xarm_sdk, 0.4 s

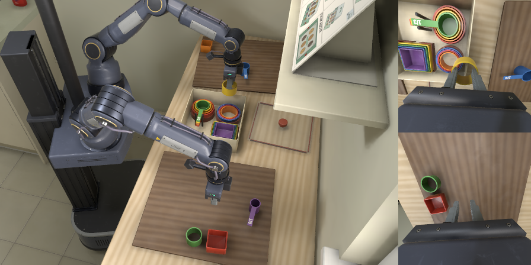R 463 -492 124, 0 1 -100, 34 94 1, 26. L 589 17 139, 0 0 -100, 31 95 0, 33. Base. Camera 350 -1082 1143, 6 65 -76, 100 -10 0
right.set_servo_cartesian([463.1, -491.5, 124.0, 179.6, -0.3, 160.1])
right.set_gripper_position(205)
left.set_servo_cartesian([588.8, 17.3, 138.6, 179.9, 0.2, 162.0])
left.set_gripper_position(257)
base.move(0.0, 0.0, 0.0)

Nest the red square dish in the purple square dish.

right.set_servo_cartesian([461.5, -582.3, 113.8, 180.0, -0.1, 165.2])
left.set_servo_cartesian([583.7, -27.5, 134.6, 179.9, 0.1, 161.5])
left.set_gripper_position(280)
